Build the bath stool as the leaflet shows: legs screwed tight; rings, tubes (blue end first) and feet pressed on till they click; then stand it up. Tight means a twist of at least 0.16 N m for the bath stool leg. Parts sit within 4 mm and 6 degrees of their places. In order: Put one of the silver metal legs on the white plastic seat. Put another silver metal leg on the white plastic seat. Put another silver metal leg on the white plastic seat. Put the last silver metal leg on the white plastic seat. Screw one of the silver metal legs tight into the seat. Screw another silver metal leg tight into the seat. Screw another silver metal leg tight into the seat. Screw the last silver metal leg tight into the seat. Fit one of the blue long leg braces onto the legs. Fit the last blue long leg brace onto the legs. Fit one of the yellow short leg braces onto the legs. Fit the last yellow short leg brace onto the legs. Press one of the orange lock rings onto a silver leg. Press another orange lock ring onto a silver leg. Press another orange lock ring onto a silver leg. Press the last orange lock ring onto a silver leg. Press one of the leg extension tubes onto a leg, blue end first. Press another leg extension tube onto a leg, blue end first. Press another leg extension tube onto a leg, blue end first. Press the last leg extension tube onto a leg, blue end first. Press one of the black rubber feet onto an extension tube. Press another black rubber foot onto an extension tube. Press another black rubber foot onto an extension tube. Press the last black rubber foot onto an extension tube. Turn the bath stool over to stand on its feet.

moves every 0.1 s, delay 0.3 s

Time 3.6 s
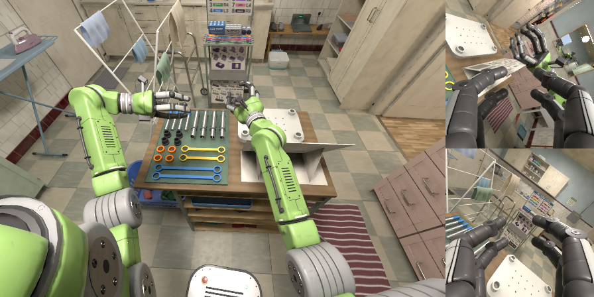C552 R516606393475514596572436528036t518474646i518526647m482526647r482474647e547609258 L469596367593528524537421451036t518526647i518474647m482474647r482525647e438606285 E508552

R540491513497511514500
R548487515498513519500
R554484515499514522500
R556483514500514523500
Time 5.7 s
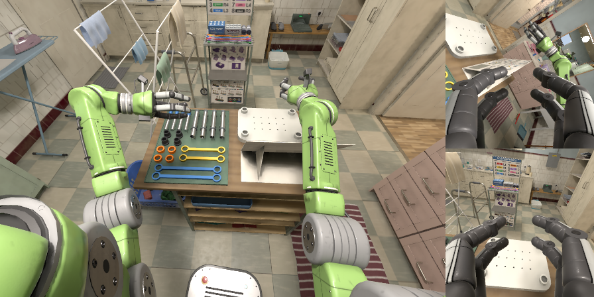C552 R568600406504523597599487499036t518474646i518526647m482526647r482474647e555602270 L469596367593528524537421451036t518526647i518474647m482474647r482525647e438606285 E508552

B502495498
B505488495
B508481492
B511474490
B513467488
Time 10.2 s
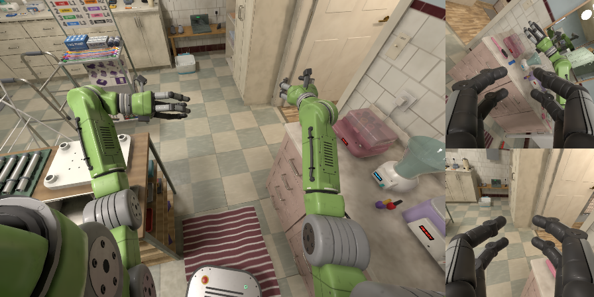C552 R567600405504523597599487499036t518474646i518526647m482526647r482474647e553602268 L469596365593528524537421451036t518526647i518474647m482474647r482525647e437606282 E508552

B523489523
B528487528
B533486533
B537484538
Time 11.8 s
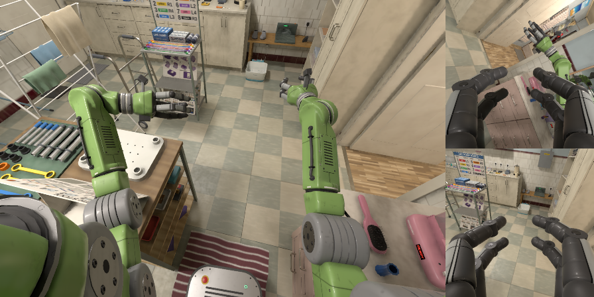C552 R568600406504523597599487499036t518474646i518526647m482526647r482474647e554602270 L469596367593528524537421451036t518526647i518474647m482474647r482525647e438606285 E508552

B550479550
B548480548
B544481545
B539483541
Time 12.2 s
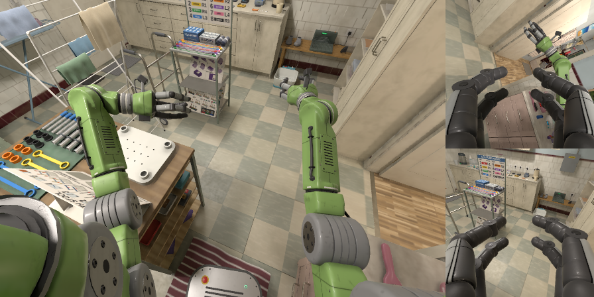C552 R568600406504523597599487499036t518474646i518526647m482526647r482474647e554602270 L469596366593528524537421451036t518526647i518474647m482474647r482525647e438606284 E508552

B535484536
B531486531
B526488527
B520491522
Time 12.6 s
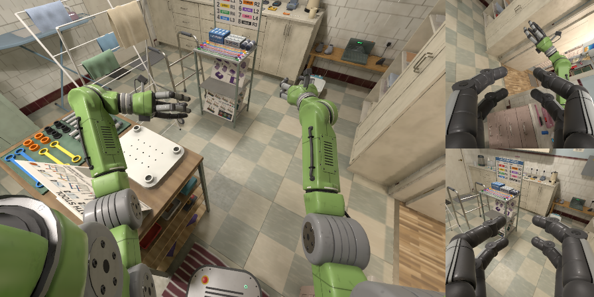C552 R568600406504523597599487499036t518474646i518526647m482526647r482474647e555602271 L469596366593528524537421451036t518526647i518474647m482474647r482525647e438606284 E508552

B515493515
B510495509
B505498505
B505497507
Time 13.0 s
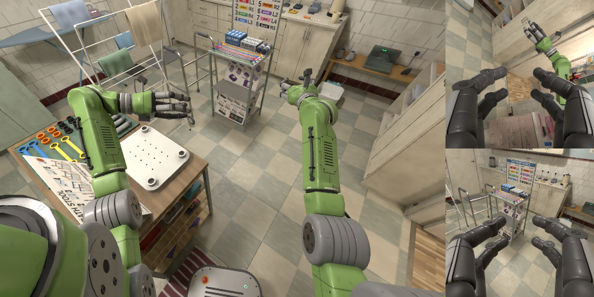C552 R568600406504523597599487499036t518474646i518526647m482526647r482474647e554602269 L469596366593528524537421451036t518526647i518474647m482474647r482525647e438606283 E508552

B514491515
B525483525
B535477535
B542473542
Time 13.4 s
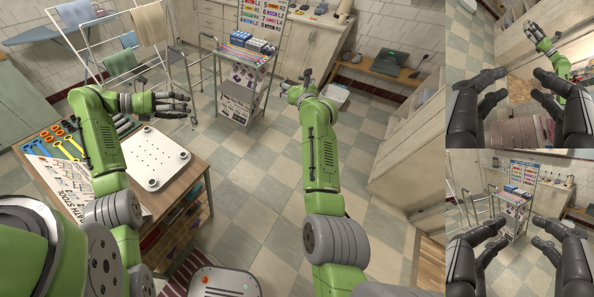C552 R568600406504523597599487499036t518474646i518526647m482526647r482474647e555602270 L469595366593528524537421451036t518526647i518474647m482474647r482525647e439606284 E508552

B547470547
B549469549
B547471548
B543474544
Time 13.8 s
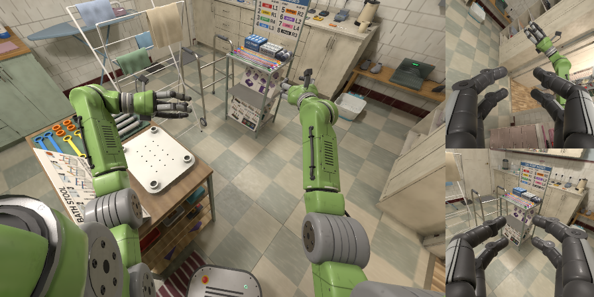C552 R569599407504523597599487499036t518474646i518526647m482526647r482474647e556602272 L470595367593528524537421451036t518526647i518474647m482474647r482525647e439606286 E508552

B536477537
B526483527
B516490516
B506496507
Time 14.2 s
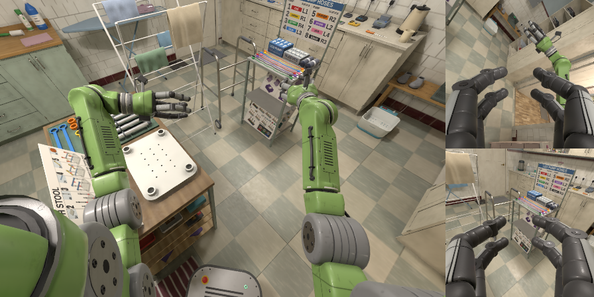C552 R568600406504523597599487499036t518474646i518526647m482526647r482474647e555602271 L469596366593528524537421451036t518526647i518474647m482474647r482525647e438606284 E508552

B501497504
B502494506
B504490511
B506486517
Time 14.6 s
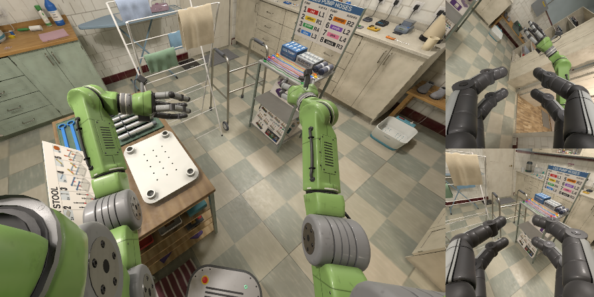C552 R568600405504523597599487499036t518474646i518526647m482526647r482474647e554602268 L469596365593528524537421451036t518526647i518474647m482474647r482525647e437606282 E508552

B509482521
B511479525
B512476530
B514472535
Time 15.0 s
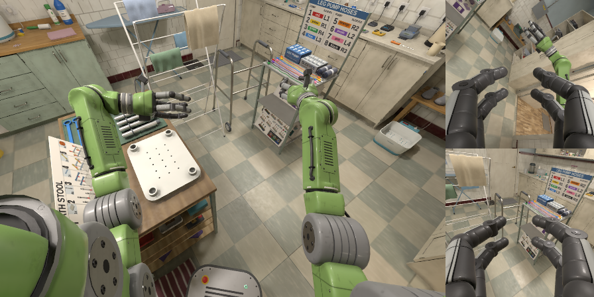C552 R568599407504523597599487499036t518474646i518526647m482526647r482474647e557602271 L470595367593528524536421451036t518526647i518474647m482474647r482525647e440606286 E508552

B516469538
B517466542
B519463546
B521459550
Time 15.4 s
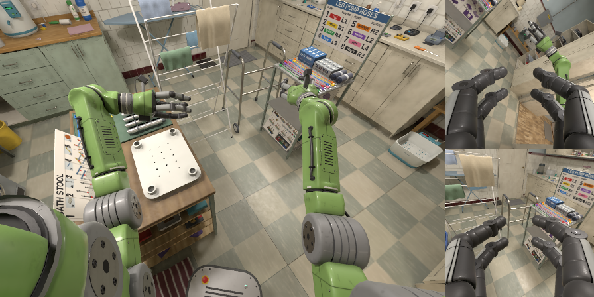C552 R568600406504523597599487499036t518474646i518526647m482526647r482474647e555602270 L469596366593528524537421451036t518526647i518474647m482474647r482525647e439606284 E508552

B523456554
B524454557
B525452560
B527449564
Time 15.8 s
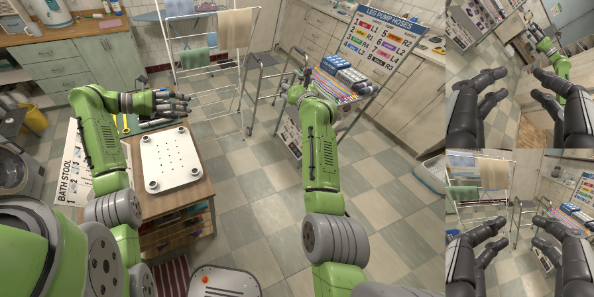C552 R568600407504523597599487499036t518474646i518526647m482526647r482474647e556602271 L470596367593528524537421451036t518526647i518474647m482474647r482525647e439606285 E508552

B528447566
B530445569
B531443571
B532441573
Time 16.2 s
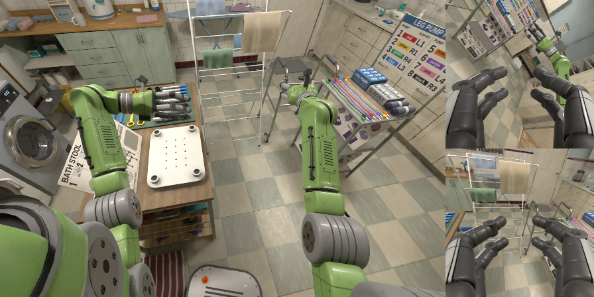C552 R568600406504523597599487499036t518474646i518526647m482526647r482474647e555602271 L469596367593528524537421451036t518526647i518474647m482474647r482525647e439606285 E508552

B533439576
B534438578
B535437579
B535436581
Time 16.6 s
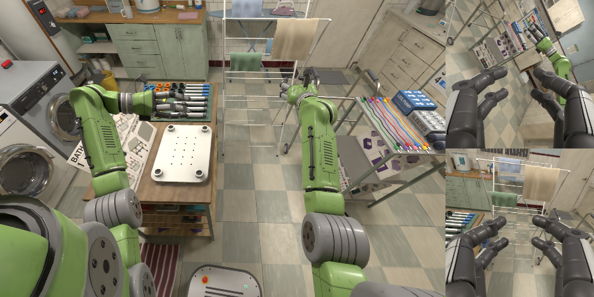C552 R568600407504523597599487499036t518474646i518526647m482526647r482474647e557602274 L469596367593528524537421451036t518526647i518474647m482474647r482525647e440606285 E508552

L500500500 B536436581
B536435582
B537434583
B537434583
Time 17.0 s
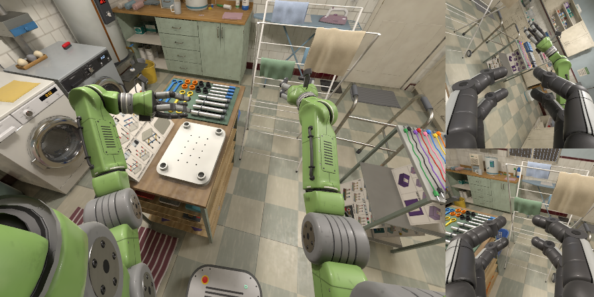C552 R568600407504523597599487499036t518474646i518526647m482526647r482474647e555602271 L469596367593528524537421451036t518526647i518474647m482474647r482525647e438606285 E508552

B537434583
B536434583
B536435582
B536435581
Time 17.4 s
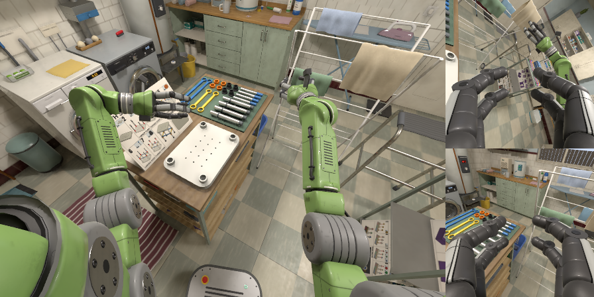C552 R568600407504523597599487499036t518474646i518526647m482526647r482474647e555602271 L469596367593528524537421451036t518526647i518474647m482474647r482525647e438606286 E508552

B535436581
B535437580
B534438578
B533440575
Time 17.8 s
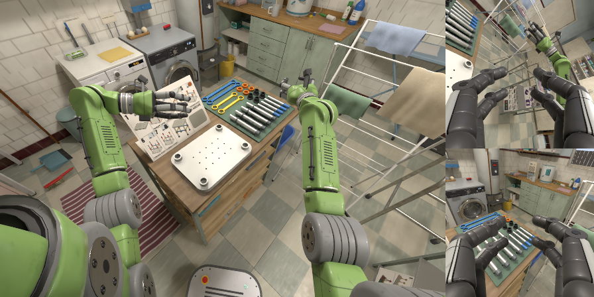C552 R568600407504523597599487499036t518474646i518526647m482526647r482474647e555602271 L469595367593528524537421451036t518526647i518474647m482474647r482525647e438606285 E508552

B532441574
B531443572
B530444570
B529447566
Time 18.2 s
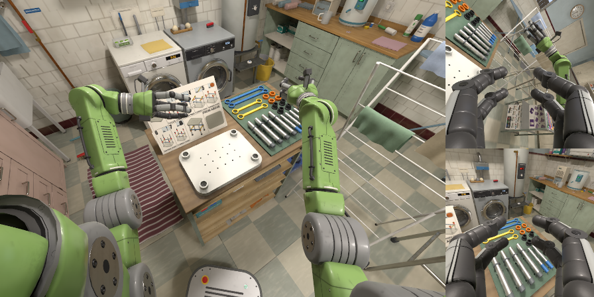C552 R568600406504523597599487499036t518474646i518526647m482526647r482474647e555602271 L469596367593528524537421451036t518526647i518474647m482474647r482525647e438606285 E508552

B527449564
B525451561
B524454557
B523457553
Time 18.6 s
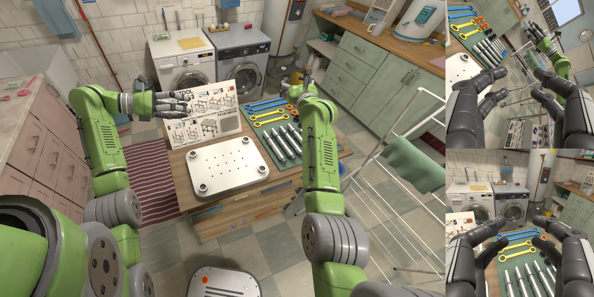C552 R568600406504523597599487499036t518474646i518526647m482526647r482474647e555602271 L469596367593528524537421451036t518526647i518474647m482474647r482525647e438606285 E508552

B521459550
B519462547
B518465543
B516469539
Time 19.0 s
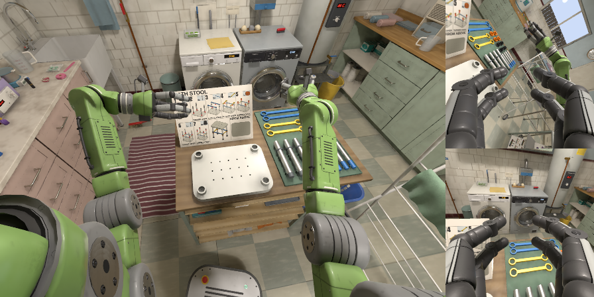C552 R568600406504523597599487499036t518474646i518526647m482526647r482474647e554602270 L469596367593528524537421451036t518526647i518474647m482474647r482525647e438606285 E508552

B514472535
B512476530
B510479526
B508482521
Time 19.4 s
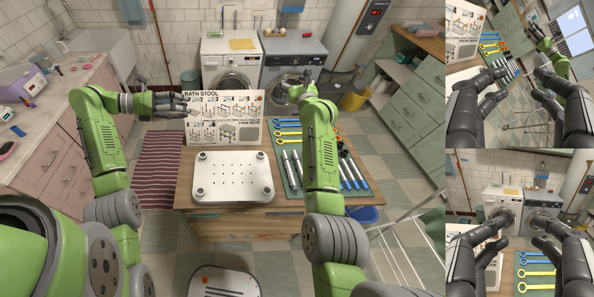C552 R568600406504523597599487499036t518474646i518526647m482526647r482474647e554602270 L469596367593528524537421451036t518526647i518474647m482474647r482525647e438606285 E508552

B507486517
B505490513
B503493508
hold
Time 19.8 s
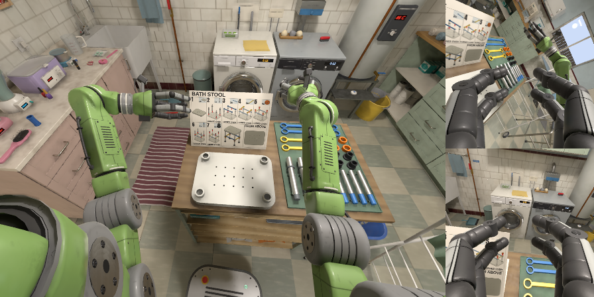C552 R568600406504523597599487499036t518474646i518526647m482526647r482474647e555602270 L469596366593528524537421451036t518526647i518474647m482474647r482525647e438606284 E508552

hold
hold
hold
hold
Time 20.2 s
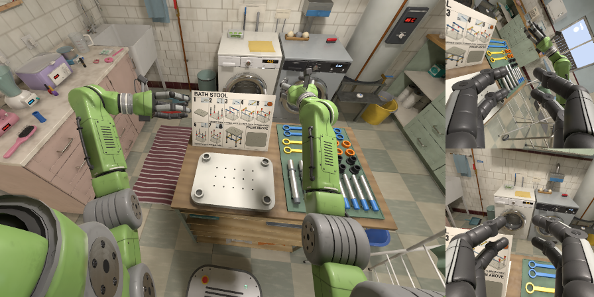C552 R568600406504523597599487499036t518474646i518526647m482526647r482474647e554602270 L469596366593528524537421451036t518526647i518474647m482474647r482525647e438606284 E508552

hold
hold
hold
hold
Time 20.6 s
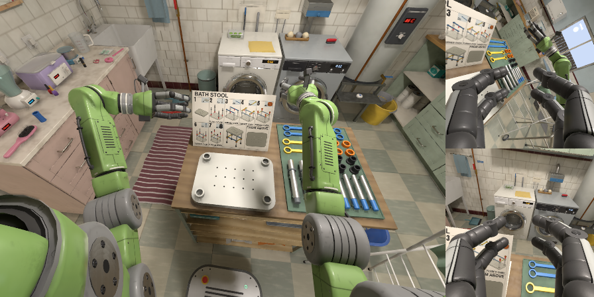C552 R568600406504523597599487499036t518474646i518526647m482526647r482474647e555602270 L469596367593528524537421451036t518526647i518474647m482474647r482525647e439606285 E508552

hold
R502511491494500501500e501505499 L488508496499497503500t500499500i500501500m500501500e500499501
R505525484488500503500 L474518493497493506500
R507537477483501504500e501500497 L464525490496490508500e494514487
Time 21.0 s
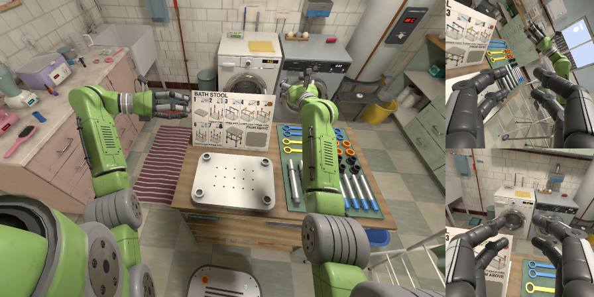C552 R568600406504523597599487499036t518474646i518526647m482526647r482474647e555602270 L469596367593528524537421451036t518526647i518474647m482474647r482525647e438606285 E508552

R508542473479501505500 L458529488496488510500e494515487
R509546469476502505500e502499499 L454532487495487511500e495510486
R509548468475502504500 L453533487494487512500
R509549467475502504500 L454533486493488512500
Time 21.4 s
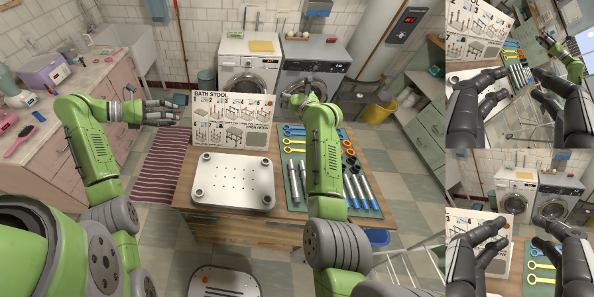C552 R570612399503542591600492500036t518474646i518526647m482526647r482474647e555603268 L457604364586538533549423459034t518525647i518475647m482475647r482525647e437608281 E508552

R510548466475502504500 L454532484492488511500
R510547465475503504500 L454531482492487511500
R509546463475503504500 L454530480492487511500
R509545462475503503500 L454528477491488511500
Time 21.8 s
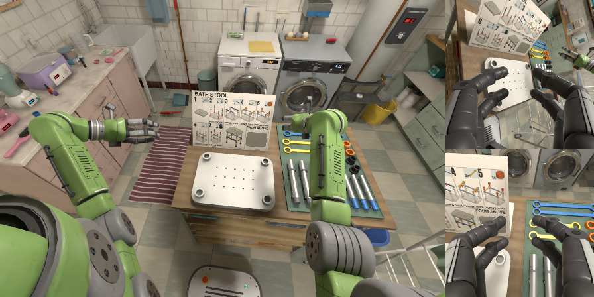C552 R574634385502571571600498499036t518474646i518526647m482526647r482474647e557603266 L436620359571554544567430478034t518525647i518475647m482475647r482525647e435612274 E508552

R510544462475503502500 L455527474490488511500
R510541464476502501500 L456526471490487511500
R509537466478502500500 L457526469489487511500
R507530471482502500500 L458525467488488510500
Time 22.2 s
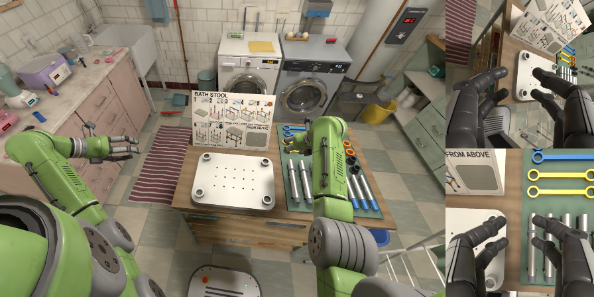C552 R577655369500591541600503495036t518474646i518526647m482526647r482474647e558602268 L415633350553570548580439500034t518525647i518475647m482475647r482525647e434614269 E508552

R506524476485501500500 L459523464488488510500
R505519480488501500500 L461521461487488509500e499508493
R504515483490501500500 L465519459487488508500
R503509489 L470516461488489507500
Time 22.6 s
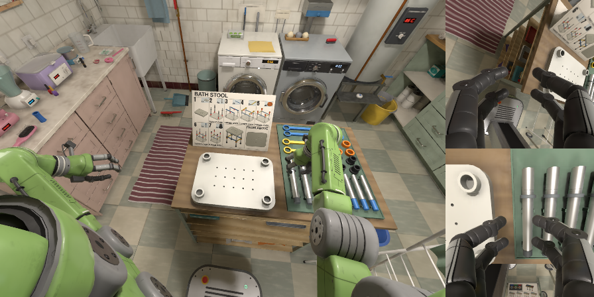C552 R581671354500599512600501491036t518474646i518526647m482526647r482474647e560602272 L395645337533584544585454524034t518525647i518475647m482475647r482525647e433616265 E508552

R501502496498500500500 L475513465489491507500
L478512467490492506500
L479511466490492505500
L477511461488491505500
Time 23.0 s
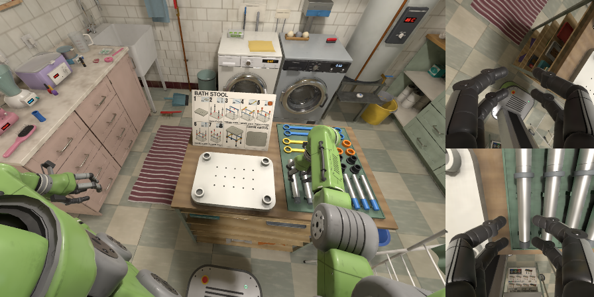C552 R582675348500600500600500490036t518474646i518526647m482526647r482474647e561602275 L379653318515594531583471548034t518525647i518475647m482475647r482525647e433618262 E508552

L473513455486489505500
L473513454486489504500
L476512456487491504500
L481509465490493503500
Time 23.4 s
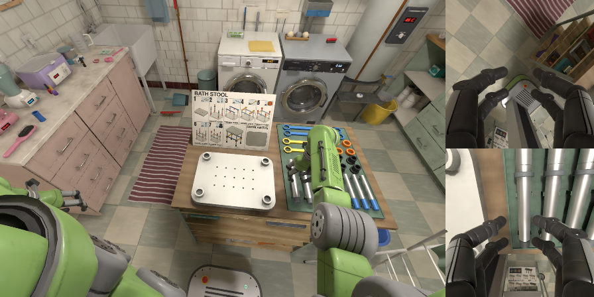C552 R582675348500600500600500490036t518474646i518526647m482526647r482474647e561601275 L370658303507598518578483561034t518525647i518475647m482475647r482525647e432619260 E508552

L486506475492494502500
L493503486
hold
hold
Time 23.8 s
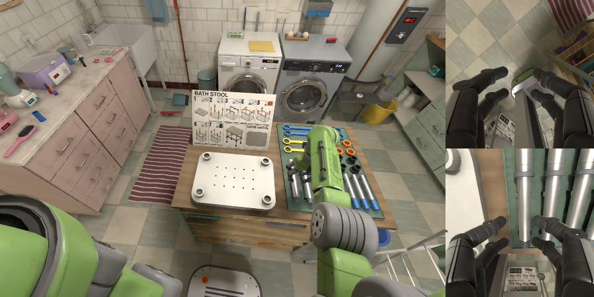C552 R582675349500600500600500490036t518474646i518526647m482526647r482474647e562601275 L360663286501600503569497572034t518525647i518475647m482475647r482525647e430620259 E508552

hold
L500499499
hold
hold
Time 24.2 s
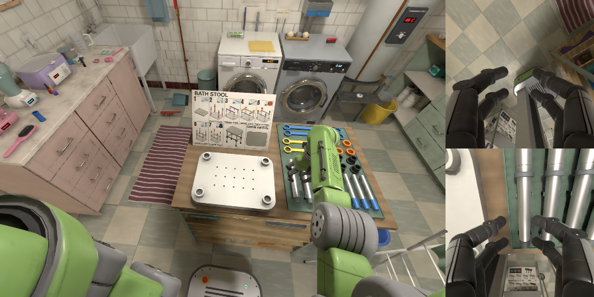C552 R582675349500600500600500490036t518474646i518526647m482526647r482474647e561601275 L359663284501600500568500573034t518525647i518475647m482475647r482525647e428621259 E508552

R501499498
hold
hold
hold
R503513500500499495500
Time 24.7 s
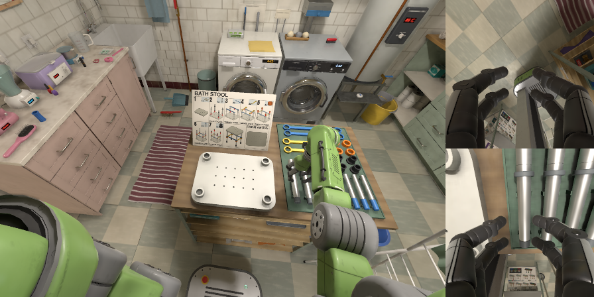C552 R582675348500600500600500490036t518474646i518526647m482526647r482474647e562601275 L359663284501600500568500573034t518525647i518475647m482475647r482525647e428620259 E508552

R505526501500499490500
R505530501500499490500
R504529500500499492500
R502527499
R501523499501500498500
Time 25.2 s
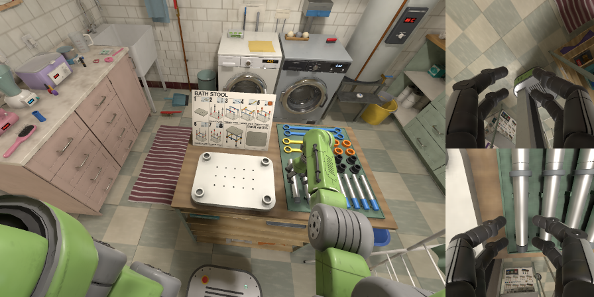C552 R583681349507600499599493491036t518474646i518526647m482526647r482474647e560604276 L359663284501600500568500573034t518525647i518475647m482475647r482525647e428620259 E508552

R501513499
R501504499
hold
Rt500502500i500497500m500497500r500503500
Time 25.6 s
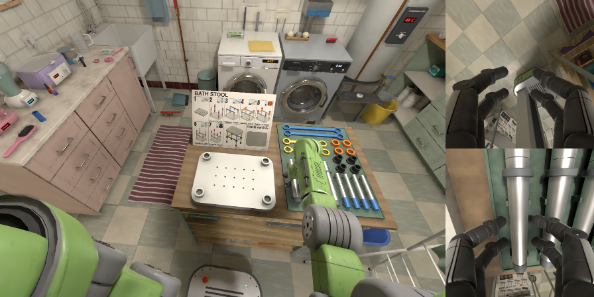C552 R585693349514599499599486492036t518474646i518526647m482526647r482474647e560609277 L359663284501600500568500573034t518525647i518475647m482475647r482525647e428620259 E508552

Rt500505500i500495500m500495500r500505500
Ri500495500m500495500r500505500
Rt500505500i500495500m500495500r500506500
Rt500505500i500496500m500496500
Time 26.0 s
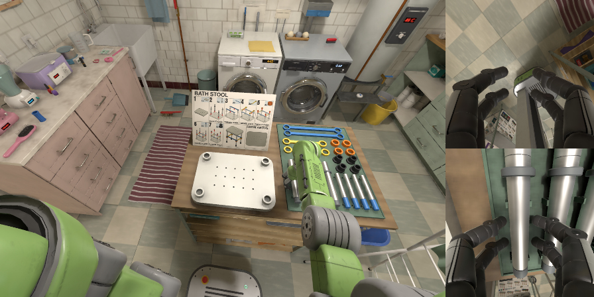C552 R585694349514599499599486492034t518475646i518525647m482525647r482475647e560610277 L359663284501600500568500573034t518525647i518475647m482475647r482525647e428620259 E508552

Rt500510496i500484494m500485494r500516494
Rt500520491i500470485m500470485r500530485
Rt500522489i500466482m500466482r500534482
Rt500520491i500470485m500470485r500530485
Ri500471486m500471486
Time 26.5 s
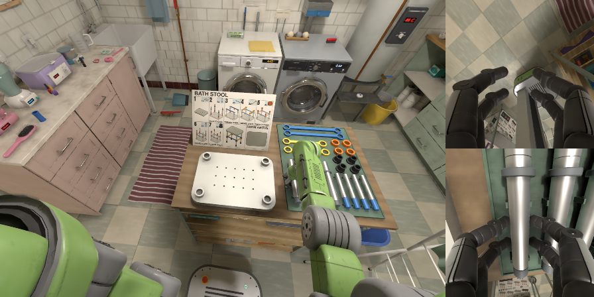C552 R585694349514599499599486492024t518480647i518520647m482520647r482480647e560610277 L359663284501600500568500573034t518525647i518475647m482475647r482525647e428620259 E508552

hold
Rm500472487
hold
R500497499
R500484499e499499497
R500470499500499501500e499501494
R496463498500496504500e500498494
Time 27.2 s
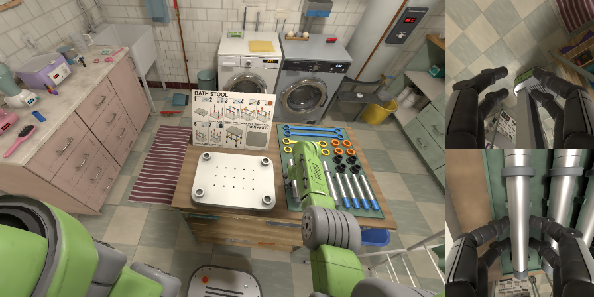C552 R585694349514599499599486492021t518481646i518519646m482518646r482481646e559610277 L359663284501600500568500573034t518525647i518475647m482475647r482525647e428620259 E508552

R489463497500491509500e501492494
R476469496501483515500e501491494
R463477495502476521500e501497494
R454484494503474524500e500500494 L501500499
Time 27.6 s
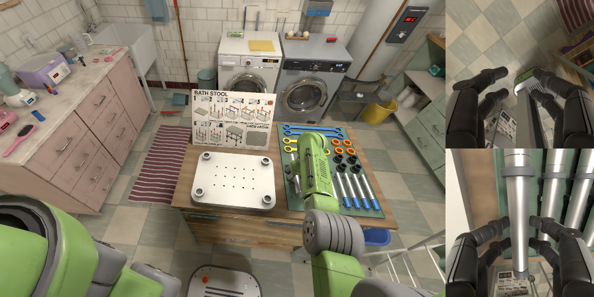C552 R583681349510599500599490496021t518481646i518519646m482518646r482481646e559609274 L359663284501600500568500573034t518525647i518475647m482475647r482525647e428620259 E508552

R448488494505474525500e499504494
R445489493507475524500e497508494 Le500500500
R443490492509476524500e496507493
R443490492510478524500e496506494 Le500498500
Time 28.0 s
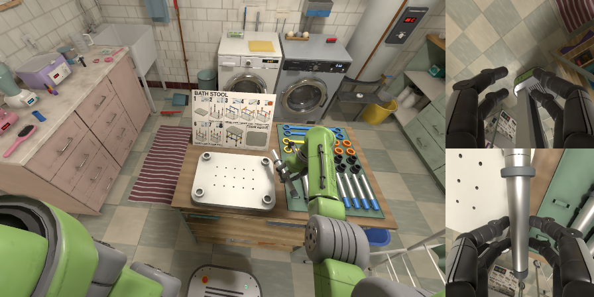C552 R565672347480598503594518530021t518481646i518519646m482518646r482481646e559608271 L359663284501600500568500573034t518525647i518475647m482475647r482525647e428620259 E508552

R444490492511480524500
R444490492512481524500
R444489492514483524500
R444488492515485524500
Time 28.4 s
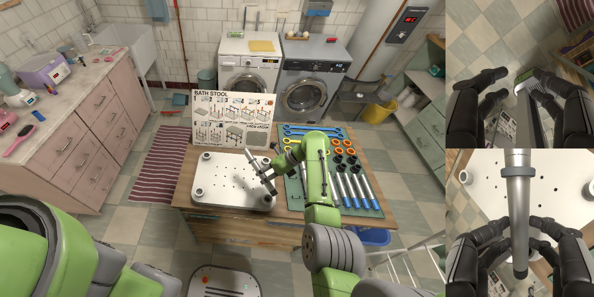C552 R540667344447585504567539563021t518481646i518519646m482518646r482481646e557610267 L359662284501600500568500573034t518525647i518475647m482475647r482525647e429619259 E508552

R444487492516486525500
R444487492518488525500
R445487492519491525500
R445488492520494526500
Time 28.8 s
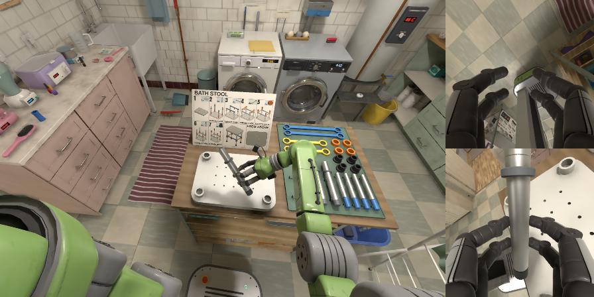C552 R511661341419558503531539587021t518481646i518519646m482518646r482481646e554615263 L359663284501600500568500573034t518525647i518475647m482475647r482525647e429619259 E508552

R447491492521496526500
R457497494519499523500
R468504495516501519500
R479511496513502515500
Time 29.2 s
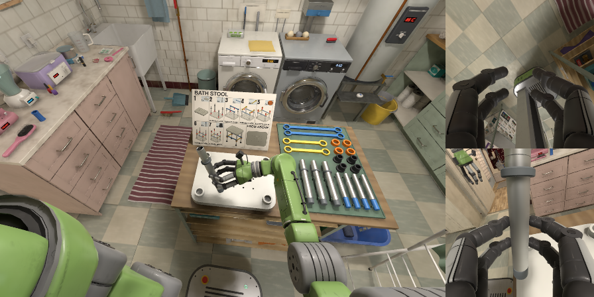C552 R489656339404529505511522597021t518481646i518519646m482518646r482481646e551621261 L359663284501600500568500573034t518525647i518475647m482475647r482525647e429619259 E508552

R487517498509503511500
R494520498505502506500
R498519498
R500512498
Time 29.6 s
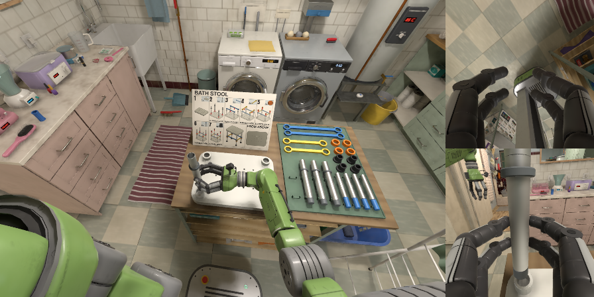C552 R476659338400501509510501600021t518481646i518519646m482518646r482481646e548629261 L359663284501600500568500573034t518525647i518475647m482475647r482525647e429619259 E508552

R501504499
hold
hold
R501501499i500472487
